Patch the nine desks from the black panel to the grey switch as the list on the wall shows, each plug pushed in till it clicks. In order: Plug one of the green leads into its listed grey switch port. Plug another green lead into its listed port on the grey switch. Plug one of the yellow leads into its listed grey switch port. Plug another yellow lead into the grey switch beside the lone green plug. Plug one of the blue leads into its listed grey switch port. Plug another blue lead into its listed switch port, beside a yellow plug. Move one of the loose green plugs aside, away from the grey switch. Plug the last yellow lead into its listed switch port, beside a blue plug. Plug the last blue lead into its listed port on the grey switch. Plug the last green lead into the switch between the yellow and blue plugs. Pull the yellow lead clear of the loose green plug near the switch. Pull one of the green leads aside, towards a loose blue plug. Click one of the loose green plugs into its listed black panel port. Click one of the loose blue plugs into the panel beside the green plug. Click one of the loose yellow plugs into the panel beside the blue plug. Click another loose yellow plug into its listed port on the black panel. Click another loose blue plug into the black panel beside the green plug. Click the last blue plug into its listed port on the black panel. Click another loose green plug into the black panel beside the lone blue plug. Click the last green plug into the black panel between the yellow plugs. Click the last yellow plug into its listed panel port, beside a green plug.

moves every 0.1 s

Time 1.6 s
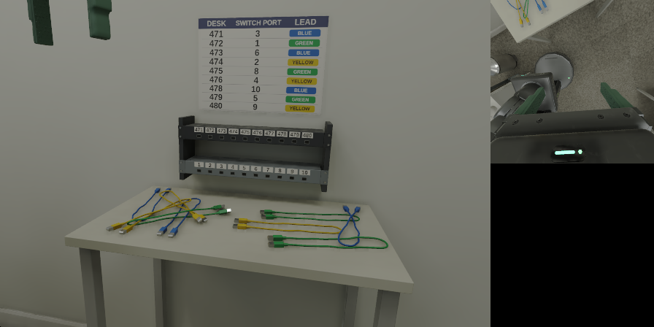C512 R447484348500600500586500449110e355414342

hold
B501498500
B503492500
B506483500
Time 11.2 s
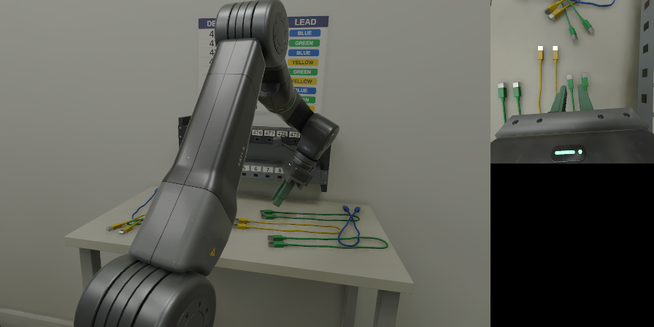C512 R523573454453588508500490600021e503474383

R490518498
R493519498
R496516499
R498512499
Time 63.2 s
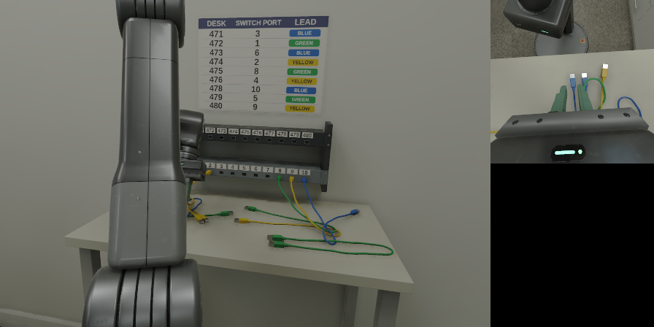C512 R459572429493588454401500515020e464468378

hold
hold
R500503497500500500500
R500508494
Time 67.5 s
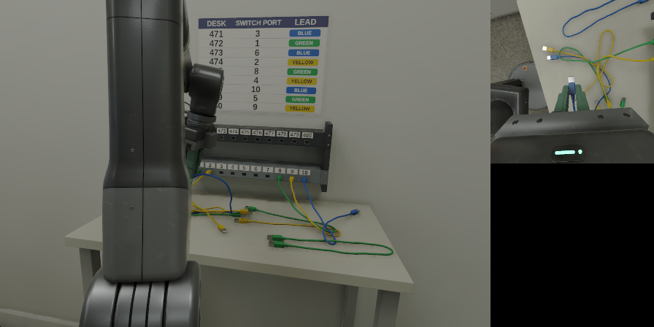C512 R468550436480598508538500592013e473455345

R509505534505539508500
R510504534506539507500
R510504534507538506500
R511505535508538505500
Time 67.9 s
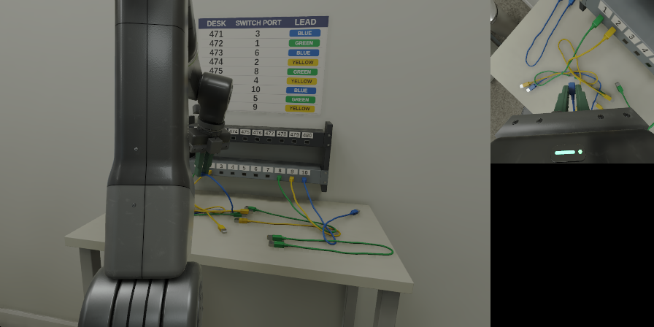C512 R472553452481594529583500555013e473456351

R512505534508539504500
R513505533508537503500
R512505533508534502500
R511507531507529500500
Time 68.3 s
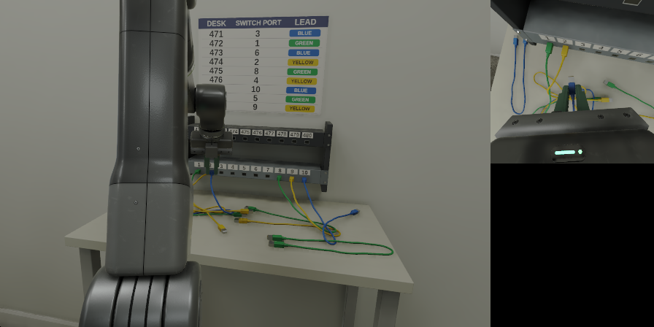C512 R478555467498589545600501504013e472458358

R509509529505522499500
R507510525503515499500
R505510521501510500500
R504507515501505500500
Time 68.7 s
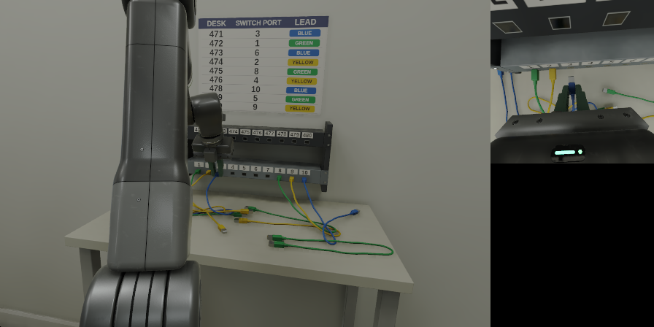C512 R481560477508588548599500483013e470462369

R503504508500503500500
R501500503
hold
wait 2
R500499500
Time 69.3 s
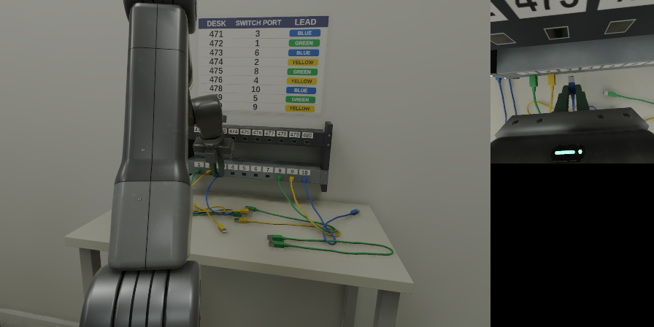C512 R481560479509588547598500481013e470464371

R500499502
R500499504
R501499504
R501499504
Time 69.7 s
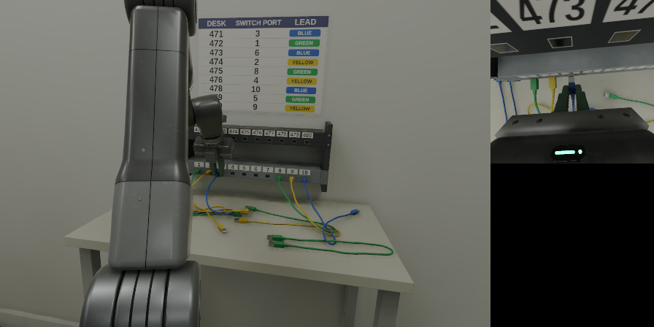C512 R481560481509588547598500481013e470464373

R501499504
R501499504
R502500505501500500500
R502500506
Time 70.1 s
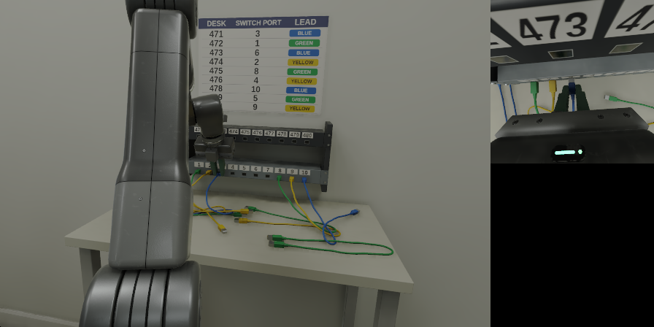C512 R482560483509588547598500481013e470465374

R502499506
R502499507
R502500509
R502500510
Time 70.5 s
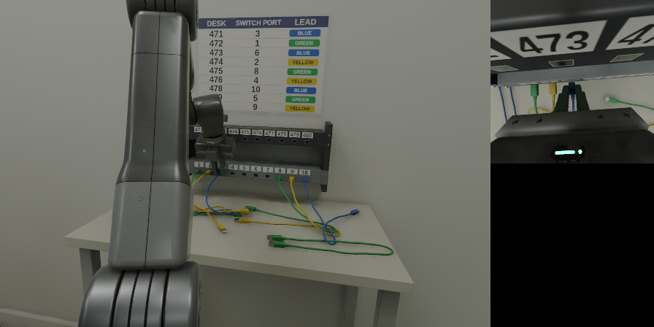C512 R482560484509588547598500481013e470466376

R502500510
R503500510
hold
hold
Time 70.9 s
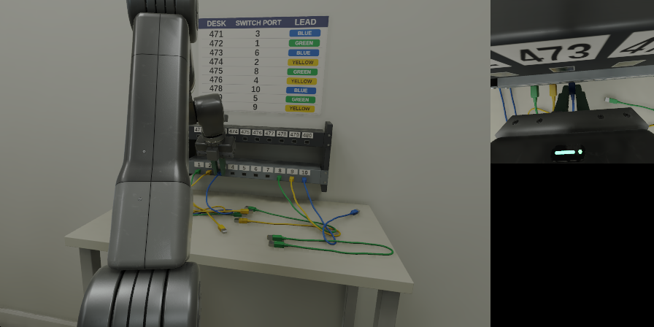C512 R482560485509588546598500481012e470466377

R501500505
R501500500503500499510
R501500499502500499508
hold
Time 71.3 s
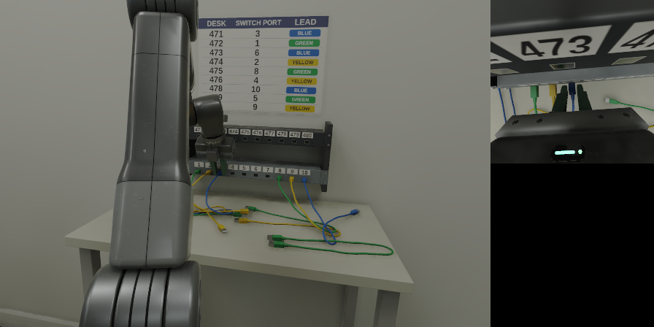C512 R482561485510588547598499481023e470466376

R501499500
hold
hold
hold
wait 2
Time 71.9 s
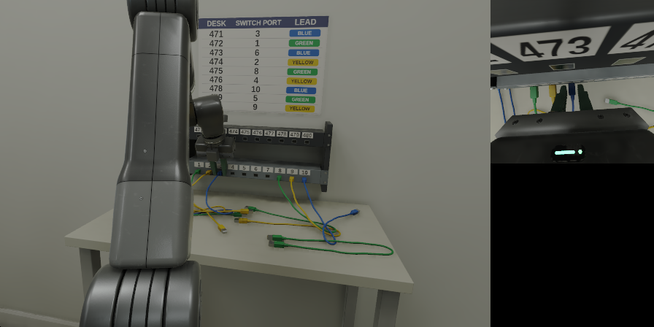C512 R482560485510587548598499481020e470466376

R500496497
R499492493
R498486486500499500500
R497482479498496500497
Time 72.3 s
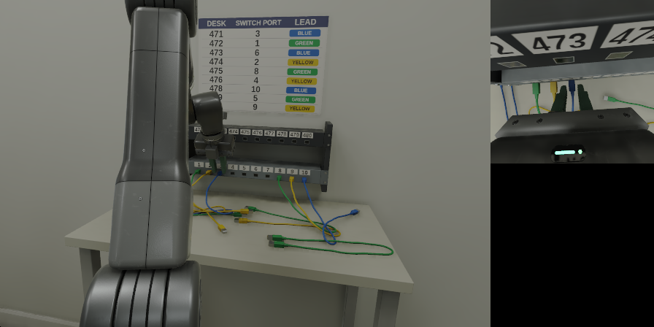C512 R482557482510587548598499481020e470464372

R497481468496490499500
R498481459493484498500
R504483450490476496500
R510487448488470494481
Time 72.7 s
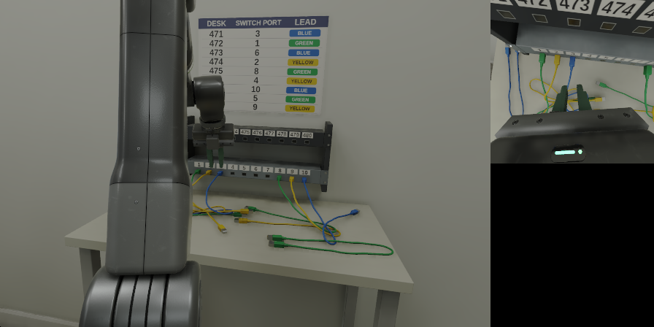C512 R481549465502591540600495506017e472458357

R517494457487467492500
R521501473488467490500
R526511496489468489500
R529520516491470489500
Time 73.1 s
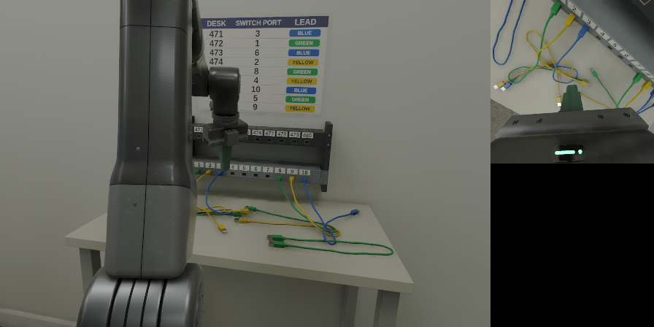C512 R490550453500597524583487554000e475458355

R530527528493472489500
R529529532496475489500
R524528526498480491500
R517525517499485493500
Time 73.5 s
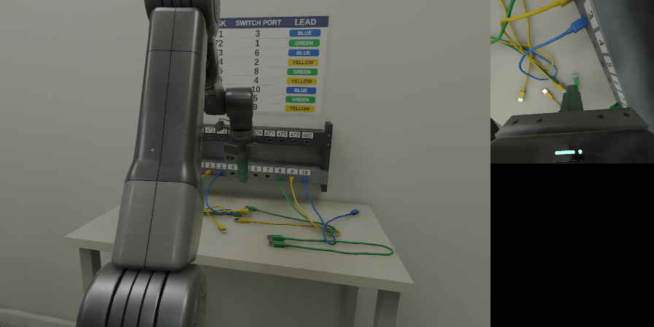C512 R502562466507598517555482582000e478465375

R510518509500491495500
R505512502
R501505499501499499500
R500501499
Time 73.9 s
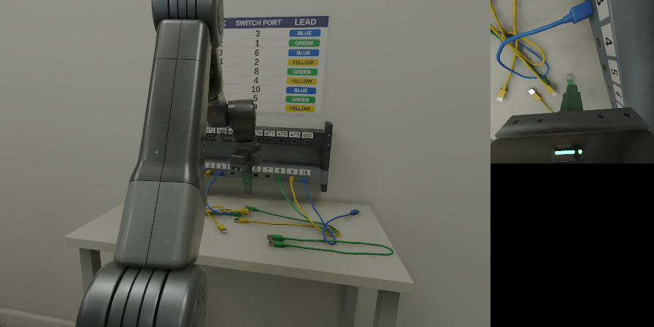C512 R505568468510598517547480586000e478468379

hold
hold
R503504499500500500520
R506510498
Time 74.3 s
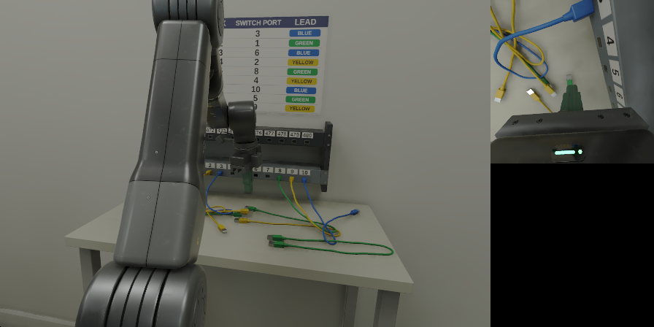C512 R506570469510598518546480586000e479468380

R508518497
R509522497500499500500
R506515498
R503506498
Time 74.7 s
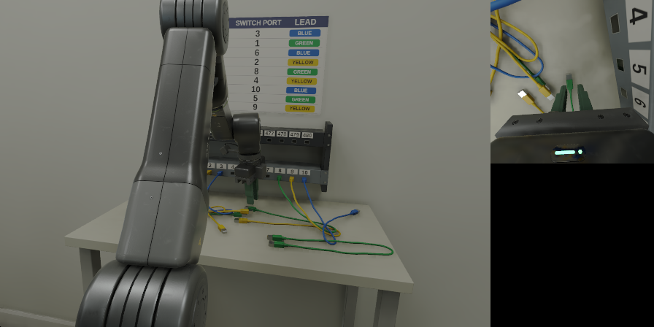C512 R509577468510598518546480587020e480470383

R501508498
R502515499
R502514499
R501508499
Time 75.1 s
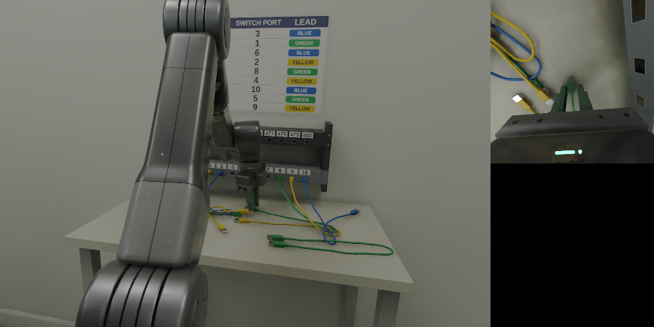C512 R509583468510598518546480587020e481472385

R500503499
hold
hold
R500499499500500500480
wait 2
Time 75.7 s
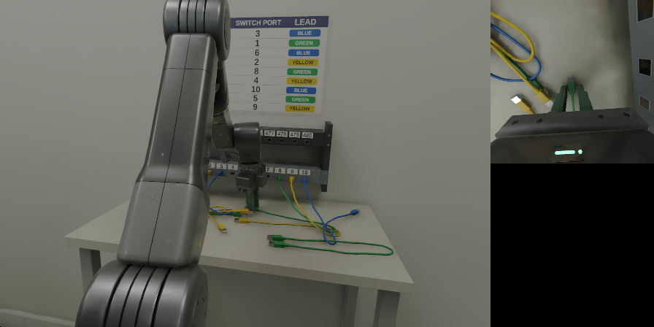C512 R509584468510598518546480587014e481472386

hold
hold
hold
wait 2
R500496499
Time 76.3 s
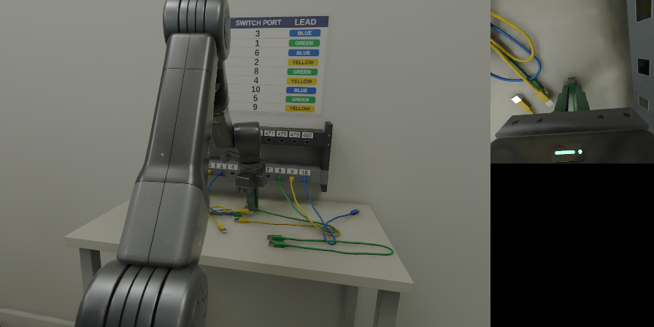C512 R509583468510598517546480587013e481472386

R500491498500499500500
R500480495500496501500
R500469491499492501500
R500458485498486501500
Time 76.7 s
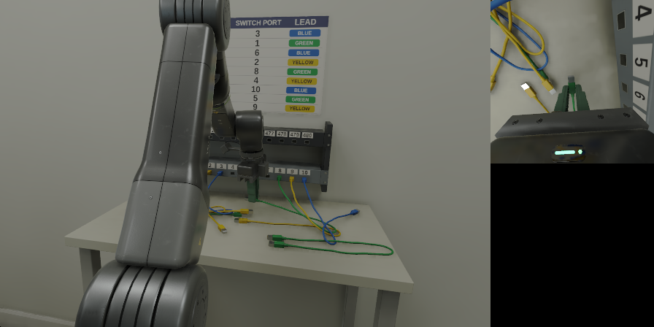C512 R509573465507598517538481591013e481469381

R500453481497481501500
R501457476497476501500
R502465472496472500500
R502477468495469500500
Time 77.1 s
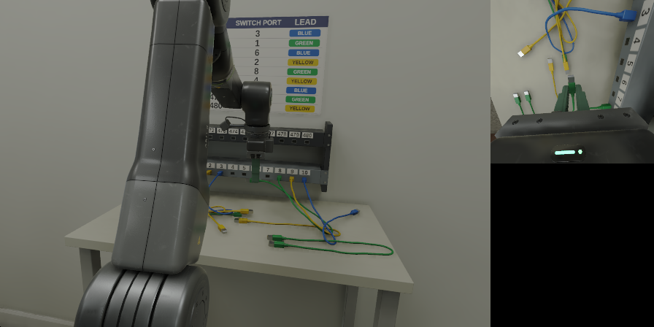C512 R509556454500599513500487599013e481462367

R501488465495466500500
R502498464495464499500
R502506465495465498500
R502516469496470498500
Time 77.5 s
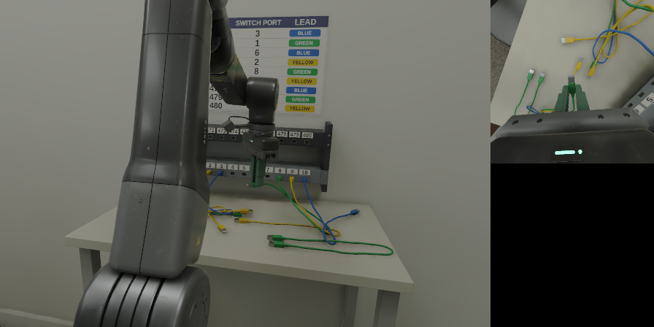C512 R510557439497600505450494587013e481459359

R502525474497474498500
R502533478497478498500
R502538482498481498500
R502537485499485498500
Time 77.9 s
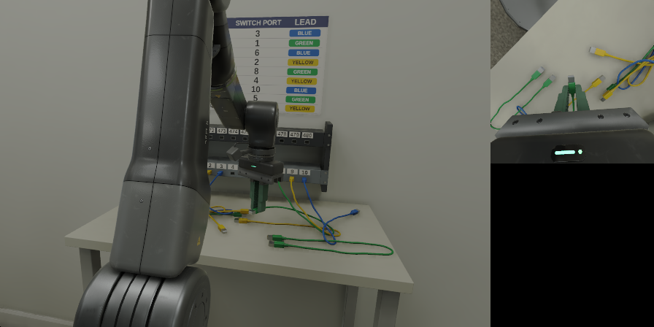C512 R511572430499600501425499566013e482459360

R501532488499489498500
R500525492500493499500
R500518496500496500500
R500511498500498500500
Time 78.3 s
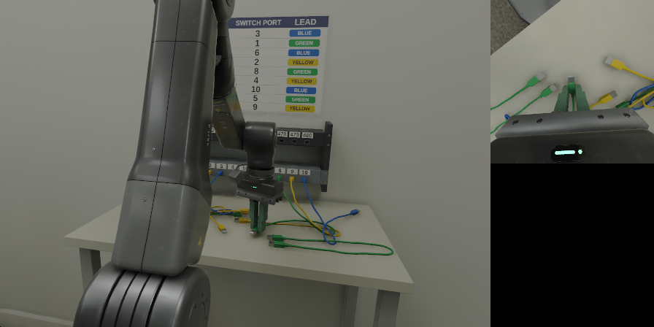C512 R511582428500600500419500559013e483461365

R500506499
R500502499
R500500499500500500510
R500500499500500500507
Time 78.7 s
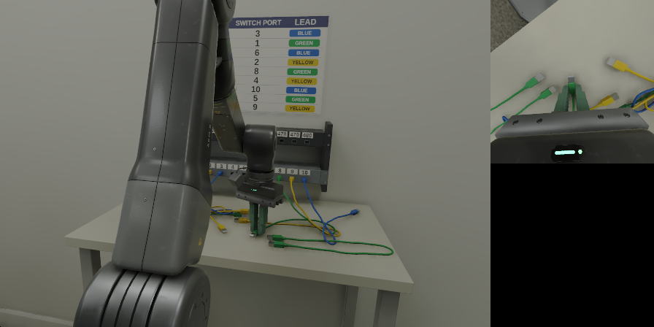C512 R511583427500600500419500558013e483461366

hold
hold
hold
hold
hold
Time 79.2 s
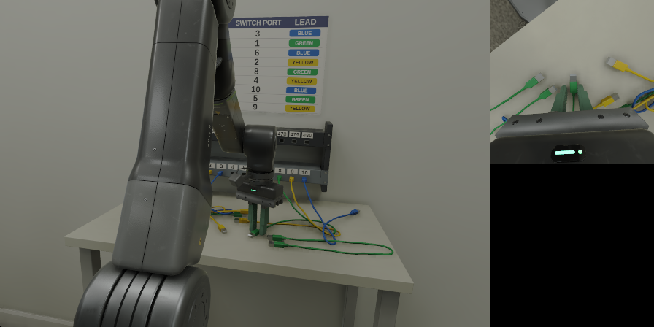C512 R511583427500600500419500558020e483461366

hold
hold
hold
R499499500
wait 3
R500496499
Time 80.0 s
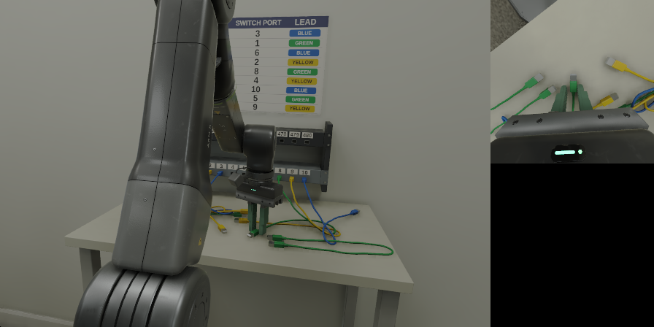C512 R511583428500600500419500558020e483461366

R500491499500501500500
R499485500500506500500
R499481502500511500500
R497479504499519501500
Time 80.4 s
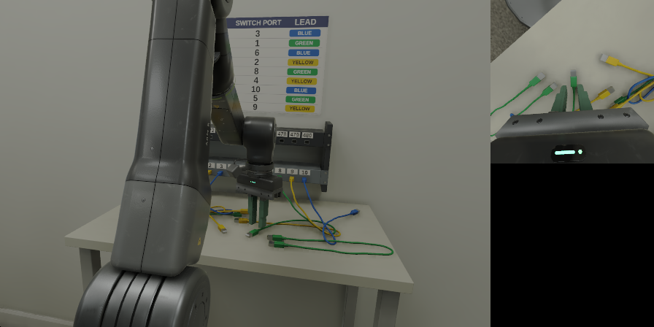C512 R511577428500600500424500565020e482460362

R496478505499527502500
R495479507499533502500
R495481508499536502500
R494482509499538503500
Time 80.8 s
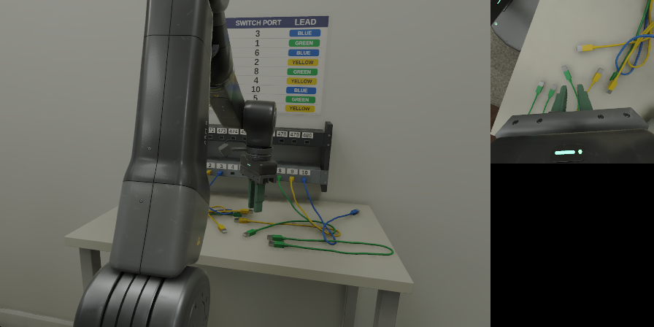C512 R509568431497600499463500593020e481459360

R494482509499539503500
R494484509499538503500
R494486509500538503500
R494489509501539502500
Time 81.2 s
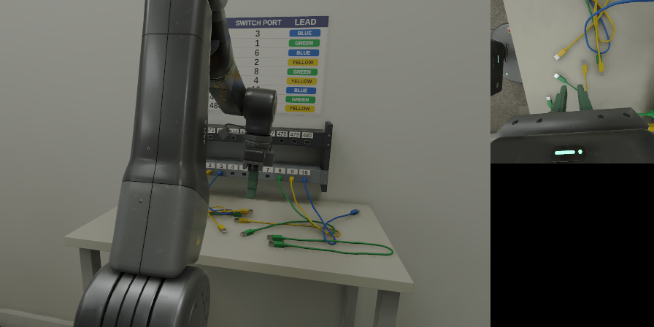C512 R506562436492600502521500598020e481459359

R495492509501539502500
R495495510501538502500
R495495510502538502500
R495495510502538502500
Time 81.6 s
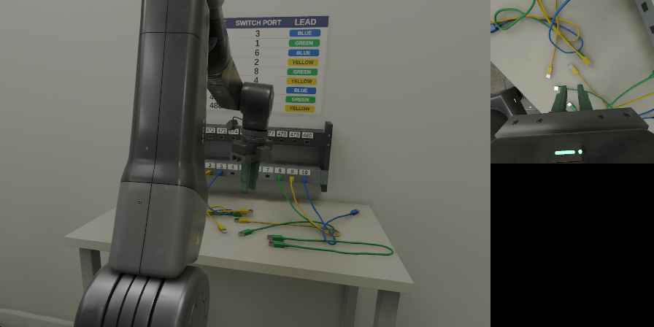C512 R504559440492599508572500570020e480458358

R495496509502538502500
R496496510503539501500
R496495510503539501500
R496496509503538501500
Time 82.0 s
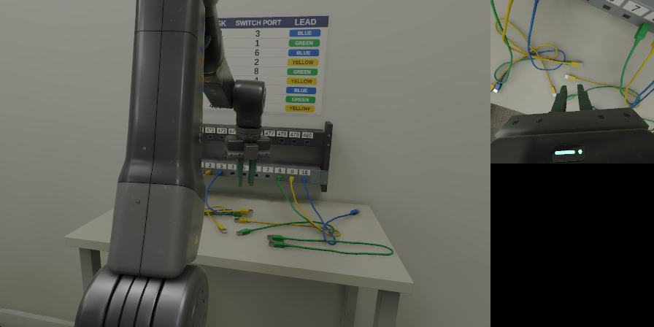C512 R502557445497599515598500518020e479458357

R497497509503538500500
R497500508503539500500
R497503508503539500500
R497507509503538499500
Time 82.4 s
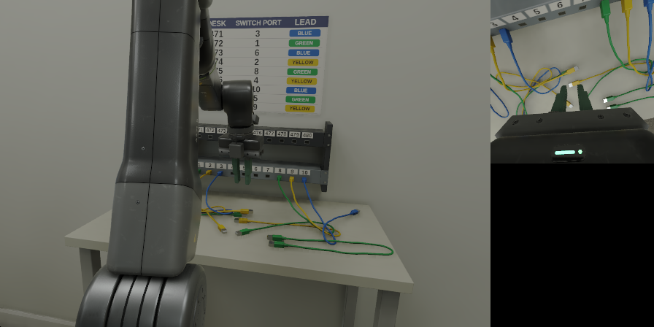C512 R500557449508598518592500460020e477458358

R497509509503538498500
R497510507503539498500
R497510507503539497500
R498511507503537495500
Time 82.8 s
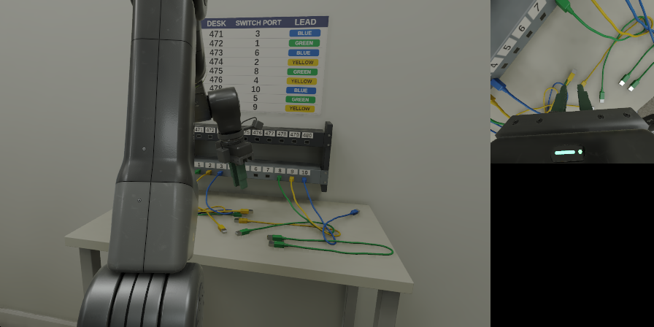C512 R499562453521597513554500416020e474461365

R498513507504535492500
R499514505504530489500
R500513504503524488500
R501510502502516489500
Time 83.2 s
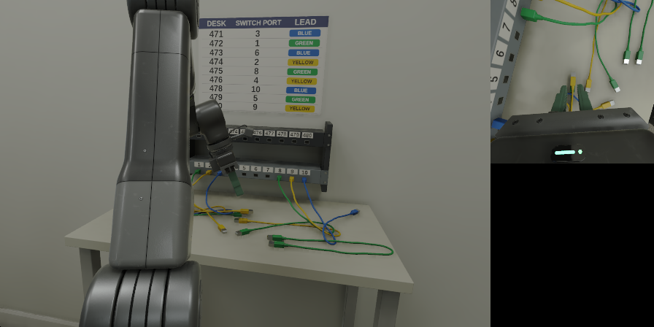C512 R499568456540592504511499401020e469466376

R501506501502510492500
R500502499501505496500
R501500499
hold
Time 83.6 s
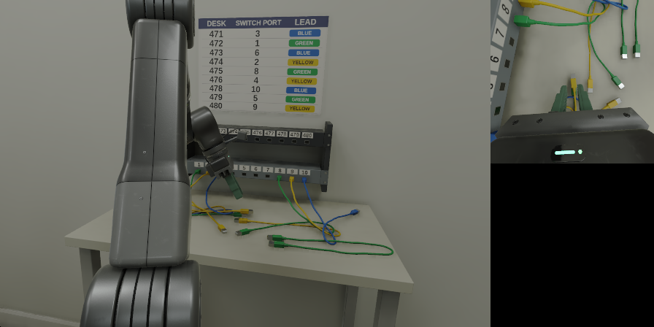C512 R499570457547588501502500400020e468468379

hold
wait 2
R500499498
hold
R501499498
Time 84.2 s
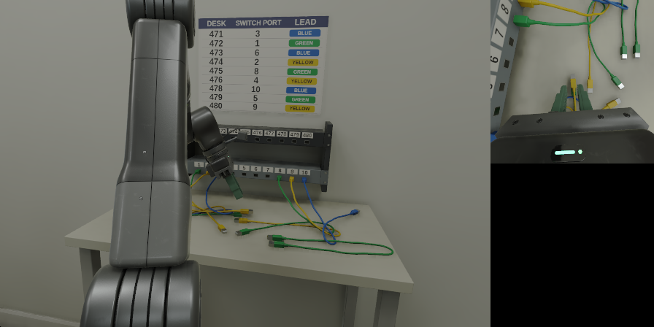C512 R499570456547588501502500400020e468468379

hold
hold
hold
R502503499502499500500
R504508499504499500500
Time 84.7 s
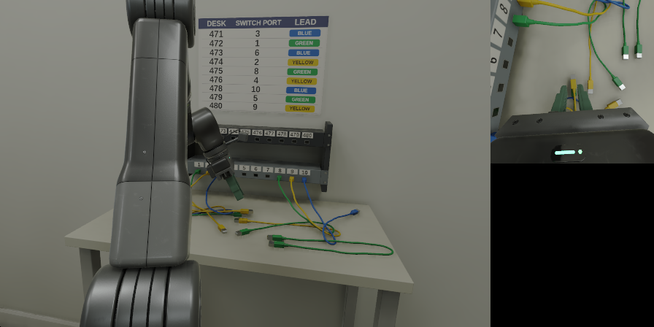C512 R499571456547588503503502400020e468468379

R506514498506500500500
R507518498507500500500
R506518498505500500500
R503516499
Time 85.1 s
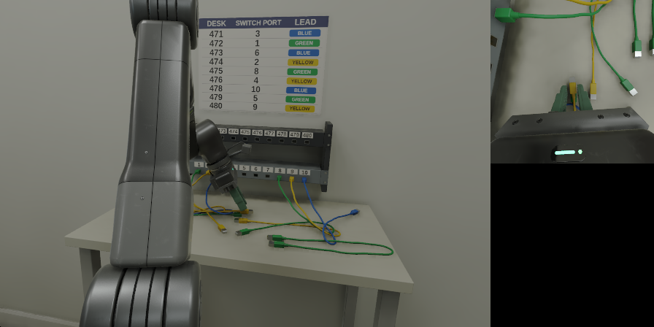C512 R502579456547588510503509400020e469468380

R501511499
R501506499
R501502499
hold
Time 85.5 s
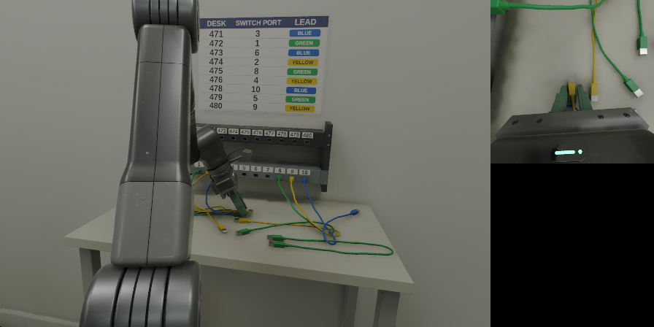C512 R502581456547588510503509400020e469469382

hold
R500499499501499501480
hold
R500499499500500500500
hold
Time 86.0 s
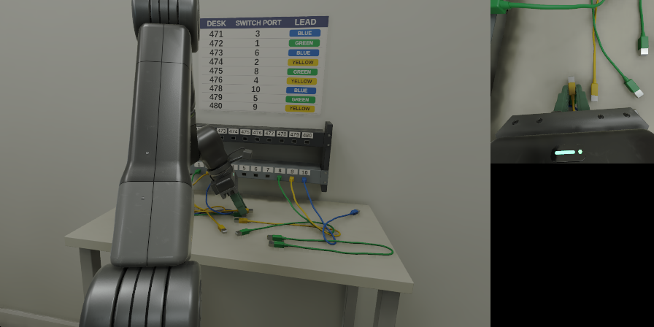C512 R502581456546588510503510401013e469469382

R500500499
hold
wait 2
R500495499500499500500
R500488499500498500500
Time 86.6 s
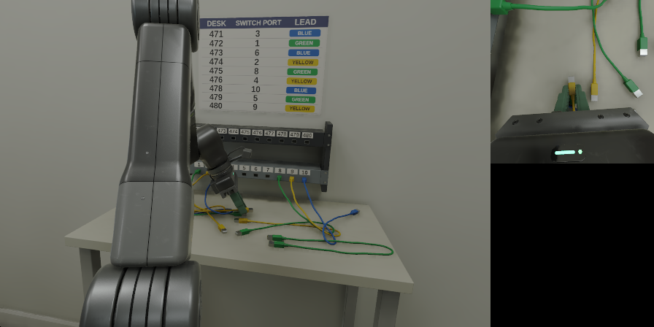C512 R502580456547588511504510401013e469469381

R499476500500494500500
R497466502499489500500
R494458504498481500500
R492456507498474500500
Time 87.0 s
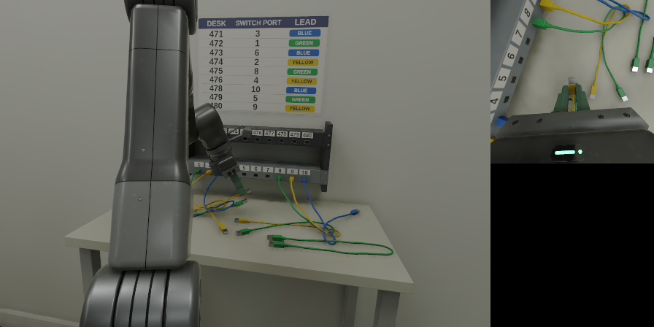C512 R500565458543588519527508404008e470464372

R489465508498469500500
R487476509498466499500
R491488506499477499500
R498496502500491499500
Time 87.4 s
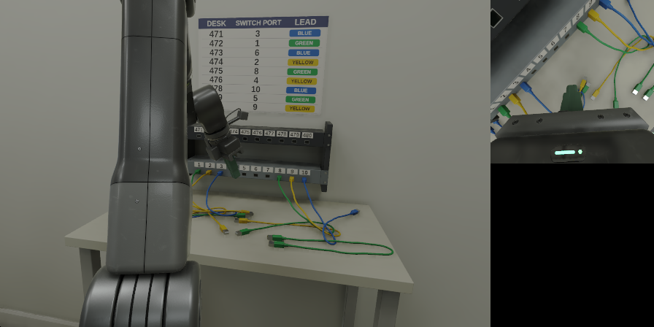C512 R496556461534588532561505421000e471460362

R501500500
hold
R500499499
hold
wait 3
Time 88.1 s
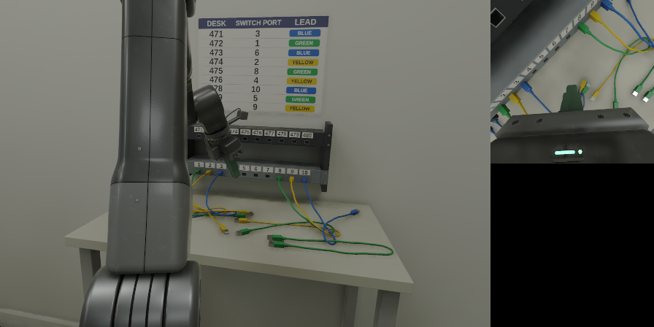C512 R496556461534588533562505421000e471460362

R502504498498504501510
R505509496497510503517
R507513494495518506500
R509517492493524509512
